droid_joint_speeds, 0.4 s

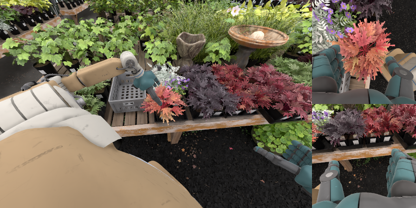R joints 5 41 90 90 -52 38, 581 -322 829, 62 61 -48, 65 -75 -11, 156, tips 0 -96 181, 43 93 184, 14 93 184, -14 93 184, -43 93 184. L joints 0 66 120 -106 72 -98, 455 363 896, 37 -30 -88, -58 -81 3, 139, tips 0 83 181, 43 -82 184, 14 -82 184, -14 -82 184, -43 -82 184. Torso joints 486. Camera 84 49 1379, 49 41 -77, 64 -77 0

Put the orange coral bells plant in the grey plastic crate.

[0.00, 0.00, 0.00, 0.00, 0.00, 0.00, 0.00, 0.000, 0.000, 0.000, 0.000, 0.000, 0.000, 0.000, 0.000, 0.000, 0.000, 0.000, 0.000, 0.000, 0.000, 0.000, -0.02, -0.77, -0.42, -0.37, -0.02, -0.88, 0.08, 0.000, 0.000, 0.000, 0.000, 0.000, 0.000, 0.000, 0.000, 0.000, 0.000, 0.000, 0.000, 0.000, 0.000, 0.000, 0.000]
